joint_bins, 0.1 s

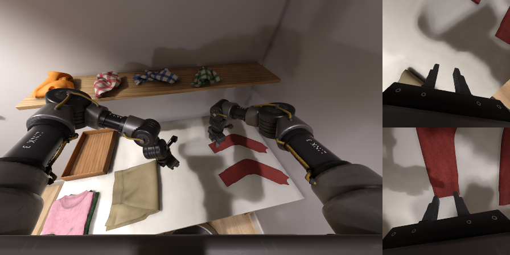R joints 76 8 -105 56 -69 -7 19, 606 -156 847, 5 -8 -100, -86 -51 -1, 35. L joints 85 21 -116 118 -52 -30 -47, 441 88 907, 22 -23 -95, -72 -69 1, 35. Torso joints 833. Base. Head 0 48. Camera 129 -1 1527, 67 0 -74, 0 -100 0

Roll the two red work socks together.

127 127 128 125 128 128 129 81 125 120 129 124 129 125 124 82 128 128 128 128 128 128
